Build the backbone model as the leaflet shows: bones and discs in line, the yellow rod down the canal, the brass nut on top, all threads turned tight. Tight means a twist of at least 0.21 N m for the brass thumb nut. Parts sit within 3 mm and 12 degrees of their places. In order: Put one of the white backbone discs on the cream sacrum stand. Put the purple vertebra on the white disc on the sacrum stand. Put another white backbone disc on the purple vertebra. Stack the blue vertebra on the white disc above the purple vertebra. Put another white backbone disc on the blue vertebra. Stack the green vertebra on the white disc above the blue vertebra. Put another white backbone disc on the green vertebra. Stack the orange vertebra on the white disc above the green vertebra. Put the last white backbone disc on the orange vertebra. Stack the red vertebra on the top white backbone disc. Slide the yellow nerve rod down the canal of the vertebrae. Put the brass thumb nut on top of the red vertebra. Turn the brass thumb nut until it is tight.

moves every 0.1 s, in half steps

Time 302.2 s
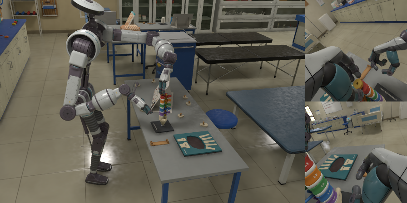C528 R505759704568571520529500404007t524539634i527578636m509554592e354760695 L527723718500600502514498599030t521467653i534417655m509417655e506660850

L497504500497432500500i500499500
L497504500497436500500m500500499e498450523
L498500501497436500500i500500499
L498500501499436498500
L499502498499434498500
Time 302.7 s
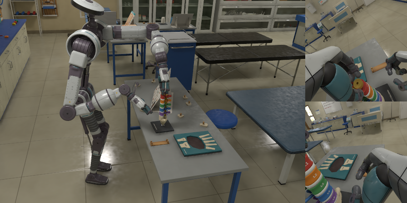C528 R505760704568571520529500404007t524539634i527578636m509554592e354760695 L527724718500600501459499591030t521467653i534417654m509417654e506646854

L497502497499430498500
L497502497502424499500
L499502498502418499500
L500502497502406499500
L500502497502396499500e503508412
